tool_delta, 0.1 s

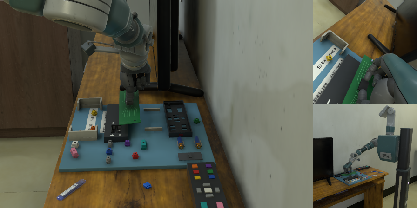R -72 458 1088, 1 100 -2, -5 2 100, 11, tips 17 26 107, 18 61 108, 7 43 66, -10 40 59, -22 40 53. Base. Camera 516, 0 39 92, 100 1 0

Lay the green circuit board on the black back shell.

R528496506500501499489t500501498i501495498m500500499r500500500l500501499 B500500500
